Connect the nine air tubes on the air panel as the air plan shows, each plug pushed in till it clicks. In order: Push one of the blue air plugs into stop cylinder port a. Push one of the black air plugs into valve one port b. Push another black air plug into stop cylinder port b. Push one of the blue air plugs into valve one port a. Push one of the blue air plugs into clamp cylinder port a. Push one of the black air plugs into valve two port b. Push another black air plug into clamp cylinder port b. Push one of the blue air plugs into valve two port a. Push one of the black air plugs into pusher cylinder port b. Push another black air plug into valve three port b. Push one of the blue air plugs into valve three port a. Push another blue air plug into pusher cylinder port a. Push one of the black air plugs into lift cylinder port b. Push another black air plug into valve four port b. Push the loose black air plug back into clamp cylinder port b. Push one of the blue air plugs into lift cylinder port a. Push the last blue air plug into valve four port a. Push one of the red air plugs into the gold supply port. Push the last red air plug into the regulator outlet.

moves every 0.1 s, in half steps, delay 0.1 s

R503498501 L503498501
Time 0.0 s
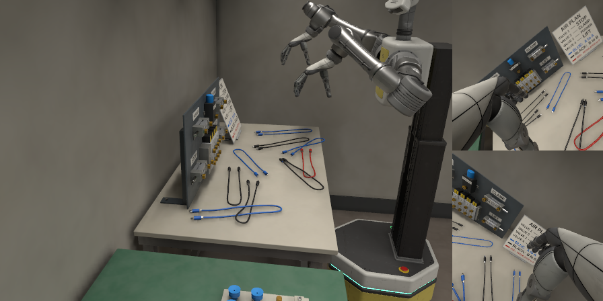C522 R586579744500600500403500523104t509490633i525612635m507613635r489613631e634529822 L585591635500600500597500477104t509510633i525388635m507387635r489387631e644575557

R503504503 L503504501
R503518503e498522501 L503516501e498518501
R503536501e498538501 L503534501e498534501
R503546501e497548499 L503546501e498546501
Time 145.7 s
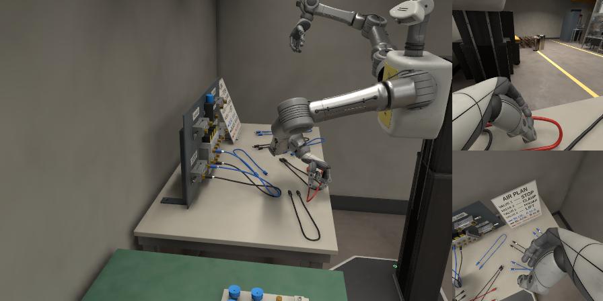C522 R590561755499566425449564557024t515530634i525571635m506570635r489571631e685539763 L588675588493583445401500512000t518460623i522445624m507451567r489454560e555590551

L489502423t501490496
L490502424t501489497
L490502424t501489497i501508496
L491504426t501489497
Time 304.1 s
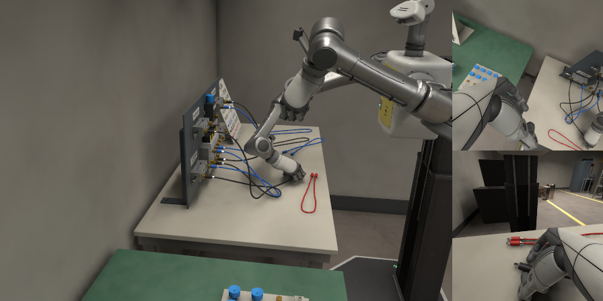C522 R574686642533583545581500442012t517531622i518570623m507547580r489544571e579601686 L546572508526566570568436536012t516469622i518429623m507453580r489457571e626562464

Rt500501500i500499500
Rt501503501i500496501
hold
Ri500496501
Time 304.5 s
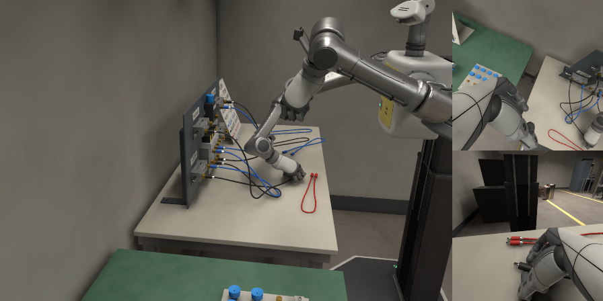C522 R574687642532583545581500442008t517533621i519567623m507547580r489544571e580601686 L546572508526566570568436536012t516469622i518429623m507453580r489457571e626562464

Rt501503501i500496501
R503506503t501503501i500496501
Rt500503501i500496501
Rt500503501i500495501
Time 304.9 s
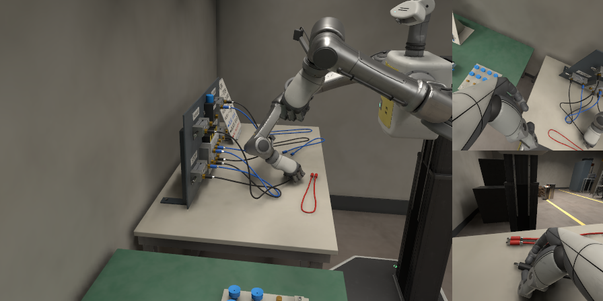C522 R574687642532583545581500442004t517535622i519563624m507547580r489544571e579601686 L546572508526567570568436536012t516469622i518429623m507453580r489457571e626562464

Rt500501500i500498499
Rt501506498i501494497m500500497r500500498
Rt501510497i502491495r500500497
R505506502500502500500t501510498i502490496m500500496r500500497
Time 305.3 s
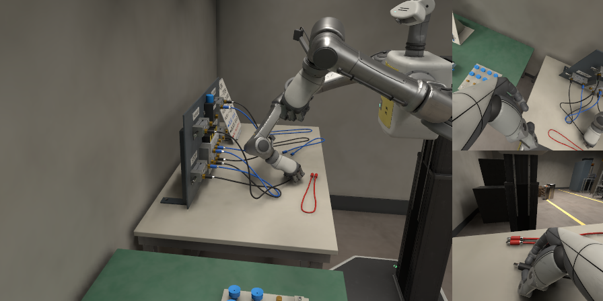C522 R574687642532583545581500442002t517536621i520561623m507547578r489544569e579601686 L546572508526567570568436536012t516469622i518429623m507453580r489457571e626562465

R505504502t501510498i501491496m500500497r500500497
R505504502500500500500t501509498m500500497r500500497
Rt501509498m500500497r500500497
hold
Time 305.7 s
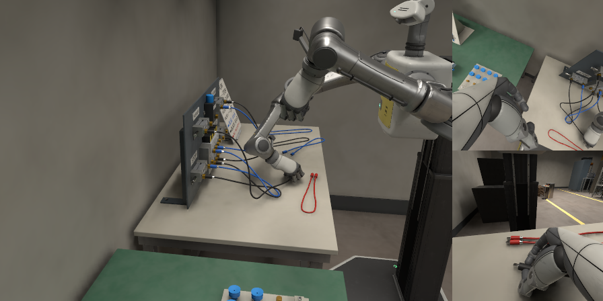C522 R574687642532583545581501441002t517536621i519561623m507547574r489544566e579601687 L546572508526567570568436536012t516469622i518429623m507453580r489457571e626562464

Rt501509498m500500497r500501497
hold
Rt501512497i502489495m500500497r500501497
R505502502t502521493i504481489m500501497r500501498
R505500502t503528488i506475483
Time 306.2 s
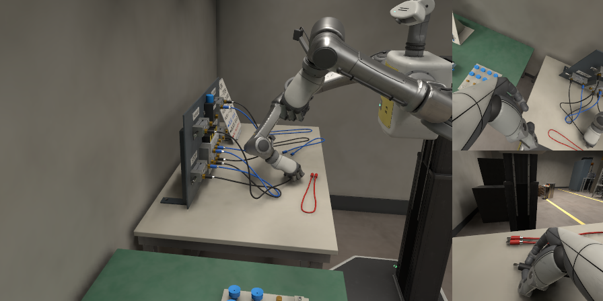C522 R574687642532583545581501441001t518537621i519560623m507548570r489545562e579601687 L546572508526566570568436536012t516469622i518429623m507453580r489457571e626562464

R505492502t503528488m500501498r500501499
R504482500500496500500t503527488r500501499
R503464501500490500500t502525489i505477485m500500499
R501448502501484502500t502520492i504481489m500501498r500501498
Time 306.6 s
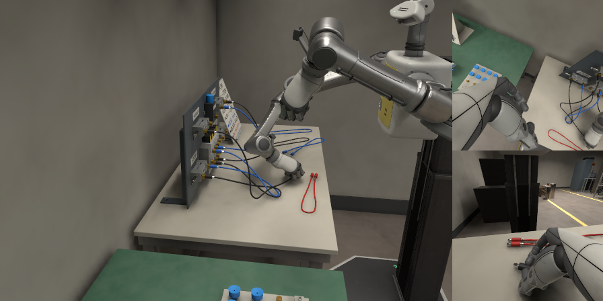C522 R574683642531583546583501444000t518538621i519560623m507549568r489546561e579598687 L546571508526567570568436536012t516469622i518429623m507453580r489457571e626562464

R498432501501476504500t501514495i503486493
R496418501502466506500t501513495i503487493
R492406501500456506500t501516494i502484491
R488398502501450508500t502519492i500481488m500499501r500500501
